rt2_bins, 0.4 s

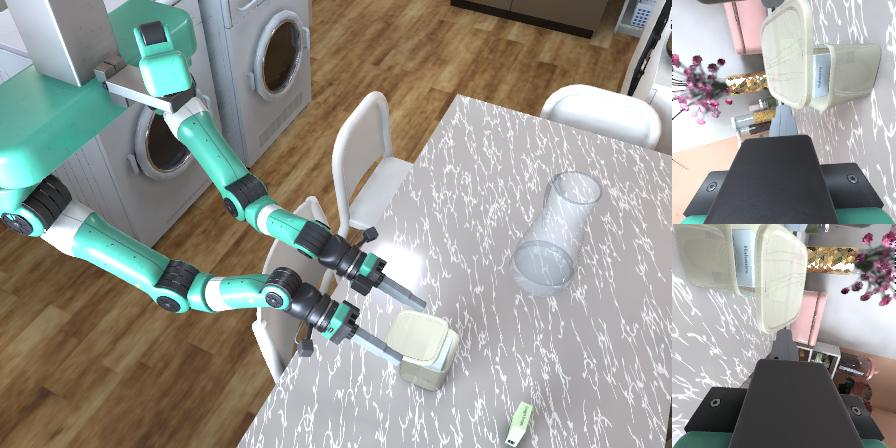R 694 -97 164, 94 2 -33, 33 0 94, 0. L 691 30 165, 94 1 -33, -33 -1 -94, 0. Base. Camera 826 -607 1115, -30 59 -75, 89 45 0

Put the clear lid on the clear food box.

0 138 143 134 127 128 128 255 138 143 134 128 128 128 254 128 128 128
